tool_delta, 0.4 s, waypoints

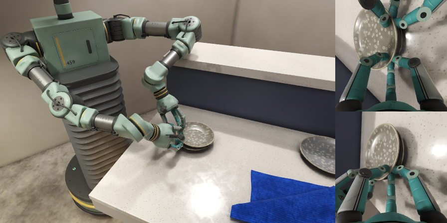R 28 613 654, 61 66 44, -55 75 -37, 3, tips 0 -13 147, 6 5 147, -6 4 147. L 29 614 740, 44 84 -32, -83 24 -50, 3, tips 0 7 146, 12 -7 147, -6 -4 146. Camera 653, -2 58 81, 100 3 0

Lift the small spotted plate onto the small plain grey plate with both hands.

R500504488501501500531t500482500i518510499m482510499 L493503495499500501531t500521500i516490500m479489500
